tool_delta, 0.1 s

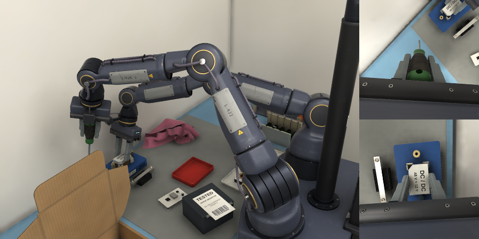R -250 869 1205, -21 94 -27, -79 0 62, 36. L -306 664 1047, -22 96 19, 97 22 6, 32. Base. Camera 939, -2 52 86, 100 5 0

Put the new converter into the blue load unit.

R498500504500500500464 L500500500500500500468 B500500500
